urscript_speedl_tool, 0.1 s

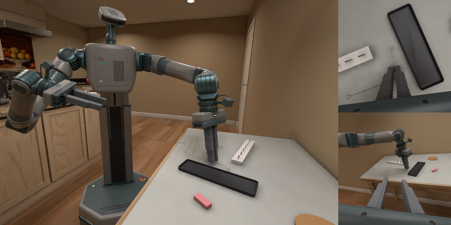R -251 111 623, 96 29 6, -3 29 -96, 36. L 159 283 552, 12 98 -14, -76 0 -65, 8. Camera 304, 0 22 98, 100 -2 0

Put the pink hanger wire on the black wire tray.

speedl(in_tool([0.000, 0.000, 0.000, 0.00, 0.00, 0.00]), a=5) # right
rq_move(183) # right
speedl(in_tool([0.000, 0.000, 0.000, 0.00, 0.00, 0.00]), a=5) # left
rq_move(237) # left
